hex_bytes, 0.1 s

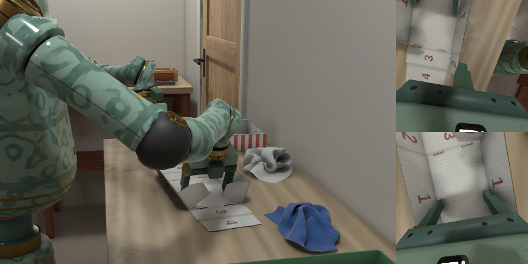R 19 427 1108, -13 91 40, 95 0 32, 94. L -124 368 1224, 12 93 -35, -95 1 -31, 0. Base. Camera 443, 0 25 97, 100 -1 0

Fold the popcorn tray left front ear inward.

8008008008008008002467B383787C800800800FFF800800800
